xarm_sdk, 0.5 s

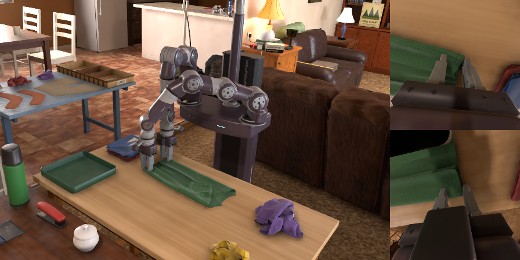R 303 -143 831, 0 0 -100, -8 -100 0, 34. L 434 -152 829, 0 1 -100, -9 -100 -1, 35. Base. Camera 1587 902 1711, -76 -52 -40, -58 81 5
right.set_servo_cartesian([302.5, -142.9, 830.9, -180.0, 0.1, -4.9])
right.set_gripper_position(311)
left.set_servo_cartesian([434.2, -151.6, 828.7, -179.6, -0.2, -5.1])
left.set_gripper_position(313)
base.move(0.0, 0.0, 0.0)

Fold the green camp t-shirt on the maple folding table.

right.set_servo_cartesian([299.8, -136.3, 822.4, -179.8, 0.2, -4.9])
left.set_servo_cartesian([430.1, -142.0, 822.9, -180.1, -0.2, -5.1])
